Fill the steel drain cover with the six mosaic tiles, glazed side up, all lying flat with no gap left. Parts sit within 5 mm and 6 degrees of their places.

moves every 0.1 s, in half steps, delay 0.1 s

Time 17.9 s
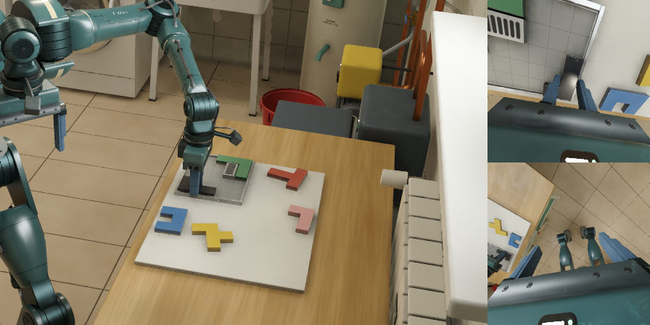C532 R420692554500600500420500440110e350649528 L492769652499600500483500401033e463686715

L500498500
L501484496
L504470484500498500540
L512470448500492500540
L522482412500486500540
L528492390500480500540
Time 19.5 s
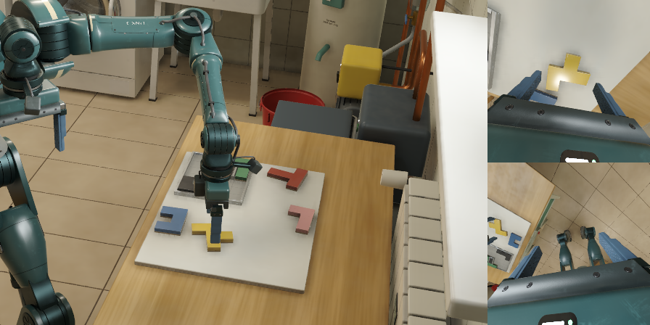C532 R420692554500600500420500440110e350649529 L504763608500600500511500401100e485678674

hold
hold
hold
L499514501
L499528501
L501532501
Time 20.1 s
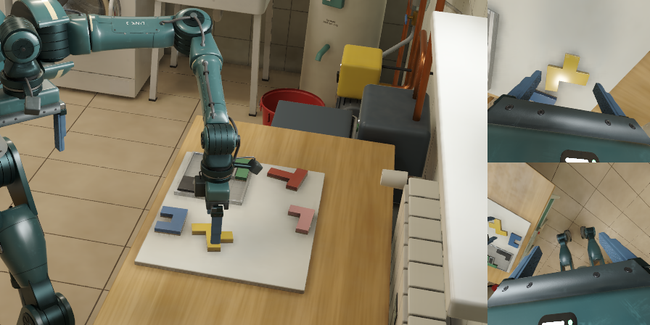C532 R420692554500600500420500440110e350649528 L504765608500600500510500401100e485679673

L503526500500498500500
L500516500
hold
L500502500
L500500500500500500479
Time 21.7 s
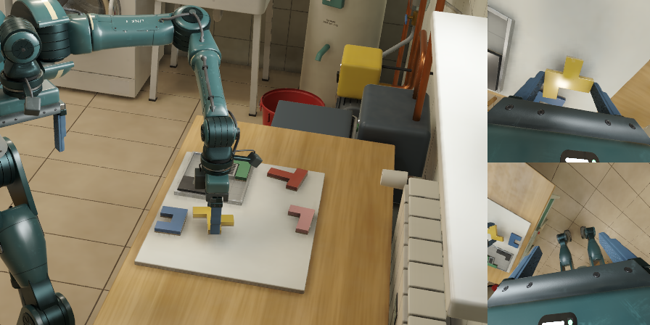C532 R420692554500600500420500440110e350649528 L503761616500600500508500400088e483679683

L491500626501516501500
L491502626501516501500e427532605
L491500629501516501500e420538598
L491500626500516500500e413538588
L491500626501516499500e409528578
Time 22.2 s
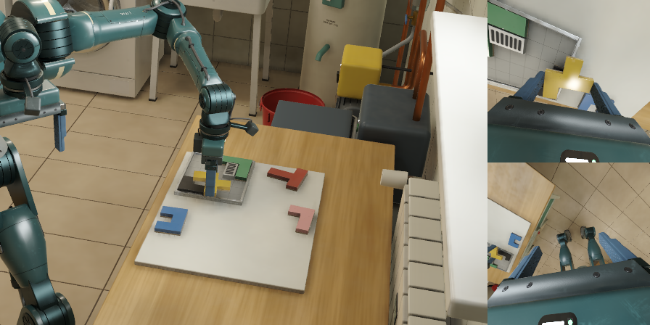C532 R420692554500600500420500440110e350649528 L501759649500600499494499400088e465686712

L489502625503514500500e408522567
L492504610503510500500
L495508591500506500500
L497516557500504500500
L499522527
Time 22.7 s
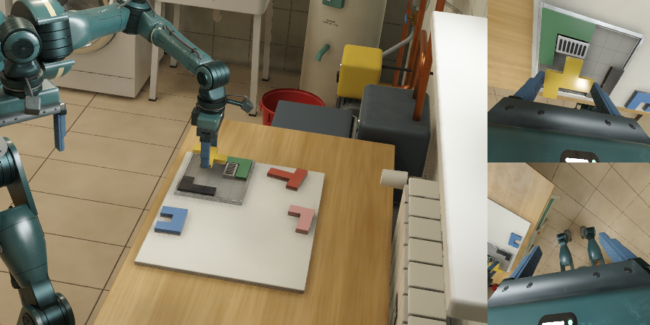C532 R420692554500600500420500440110e350649529 L498761680500600499483499401088e442691729

L501518507
L500510500
hold
hold
hold
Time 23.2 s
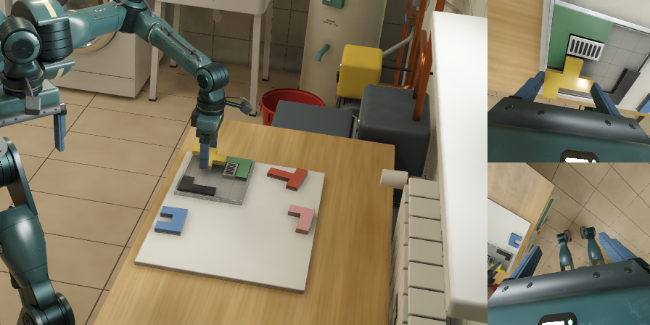C532 R420692554500600500420500440110e350649529 L498764682500600500483500401088e442691729

L501502499500502500500
L500504497
L500508497
L500512500
L500514500
L500514500
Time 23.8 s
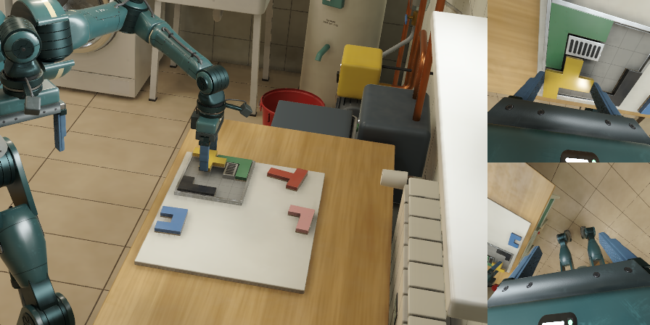C532 R420692554500600500420500440110e350649529 L498766682500600500482500402088e443691728

L501510501e501506499
L501506504e499510499
L500502503e497506500
hold
L500500500
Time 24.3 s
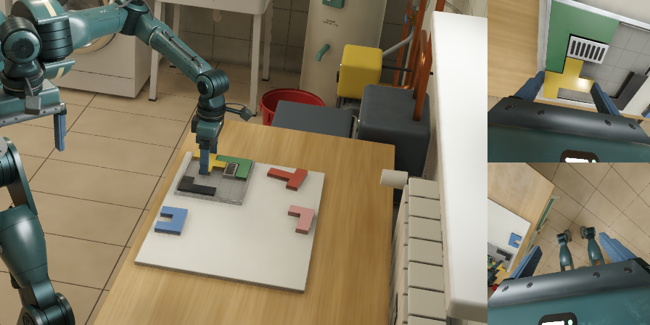C532 R420692554500600500420500440110e350649529 L498768682500600500482500402088e443692728

hold
L500500500
hold
L500500500500500500510
L500500500500500500505
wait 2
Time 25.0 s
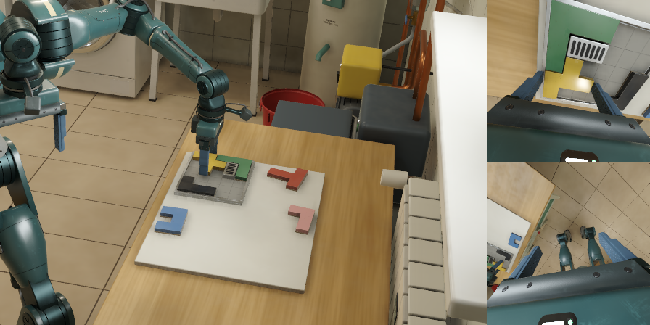C532 R420692554500600500420500440110e350649528 L498768682500600500482500402093e443692728

L500498500
L504484496500496500500
L514470489500492500477
L538472467500478500500
L563484447500462500500
L577494436500448500500
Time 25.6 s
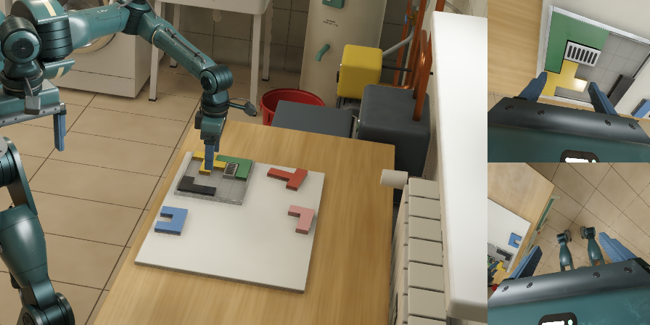C532 R420692554500600500420500440110e350649529 L503764678500600500493500400071e451690724

L579498435500440500500e583484436
L576498437500434500500
L575498439500432500500
L573498440500430500500
L573500440499430499500
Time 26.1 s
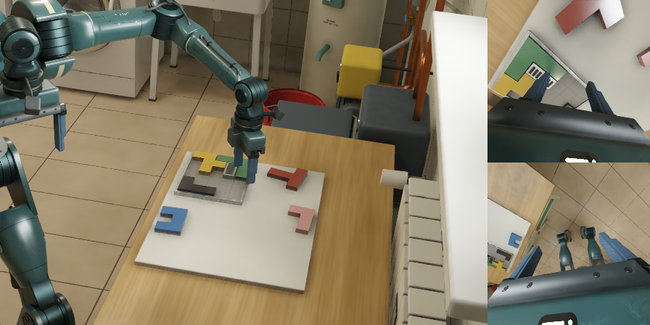C532 R420692554500600500420500440110e350649529 L524763661499600500549501413070e472683704

L572502439499432499500
Re500500500 L573502437500434500500e548492401
L576500437500438500500e542502392
L573502440500444500500
L566498447499458499500
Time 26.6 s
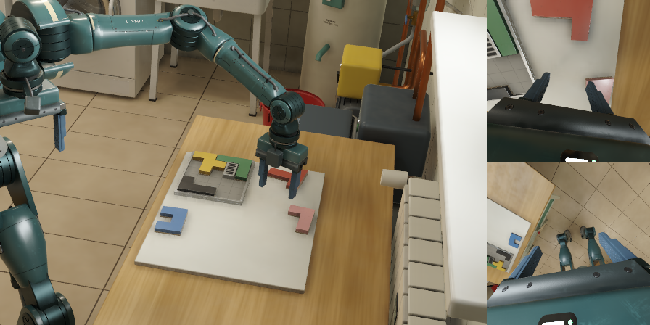C532 R420692554500600500420500440110e350649529 L542763647499600500587501451070e483681683

L552500459500472500500
L534500474501484499500
L520500486500492497500
L510500496
L506500497500498500500
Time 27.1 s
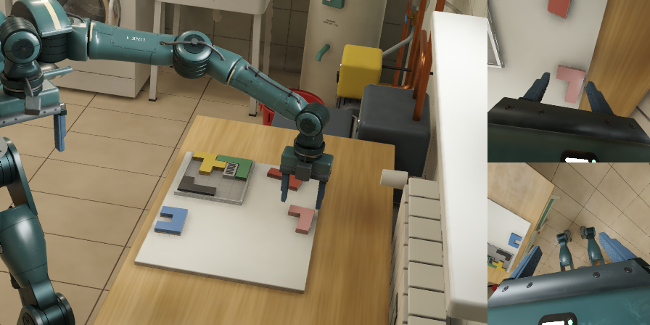C532 R420692554500600500420500440110e350649529 L554763637500600500597500474070e486687661

hold
hold
hold
hold
hold
L500514503
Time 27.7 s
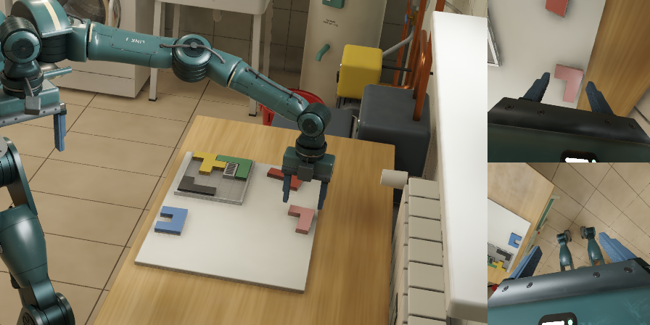C532 R420692554500600500420500440110e350649529 L554763637500600500597500475070e486687659

L499528504
L500530503
L499524501
L500514500
L500508500
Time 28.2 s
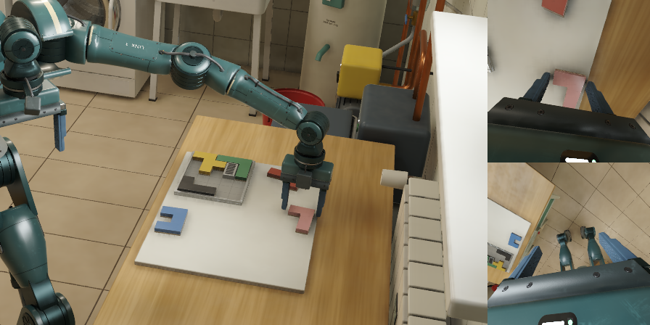C532 R420692554500600500420500440110e350649529 L554769637500600500597500475070e486692657

hold
hold
L500500500500500500479
hold
hold
hold
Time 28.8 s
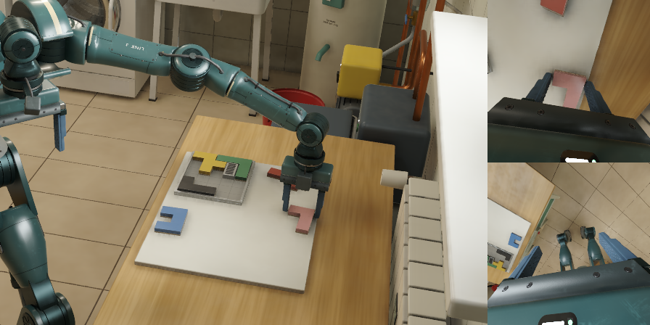C532 R420692554500600500420500440110e350649529 L554770637500600500597500475060e485692657

hold
hold
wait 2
L500482500
L497464503500504500500
L482452510500522500500
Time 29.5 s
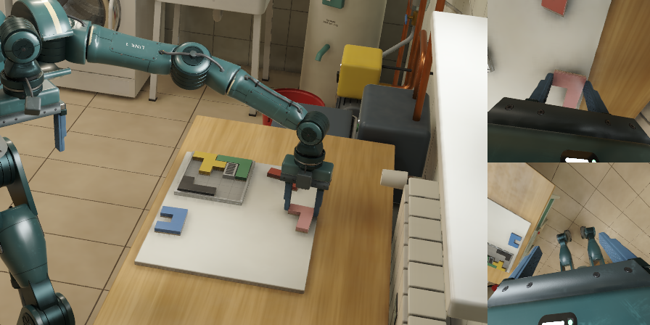C532 R420692554500600500420500440110e350649529 L554767637500600500597500474058e486691657

L465454519500542500500
Re500500500 L452468526499558499500e489456596
L444484529500568500500e484474591
L442496527500574500500e481490579
L448498524499574501500e478498568
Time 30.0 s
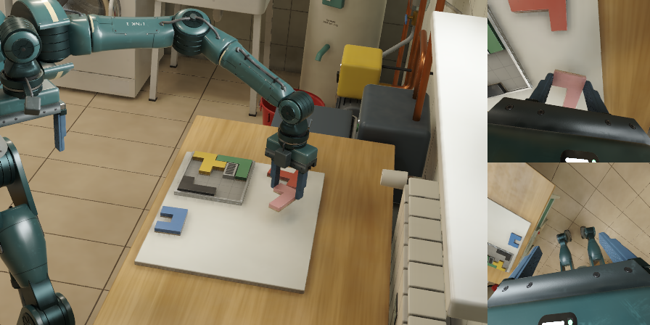C532 R420692554500600500420500440110e350649529 L542760644501600500570500429058e483680683

L451500524499574501500e478502560
L452500523500572500500e478504554
L455500523500572500500
L456500521501574501500
L456500521501574501500
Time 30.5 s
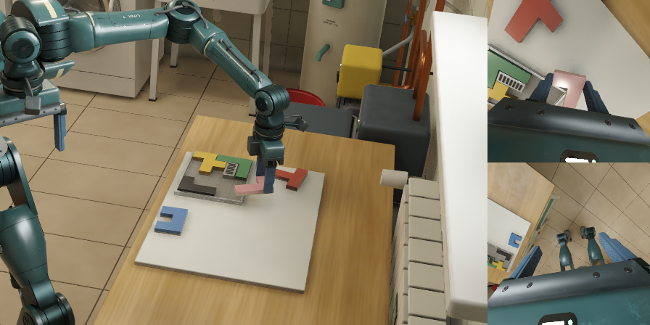C532 R420692554500600500420500440110e350649528 L529760650500600500510500401058e477681697

L456500521500572500500
L458500523500572500500
L458498523500574500500
L458498523500574500500e469514537
L456500521500572500500e469516537
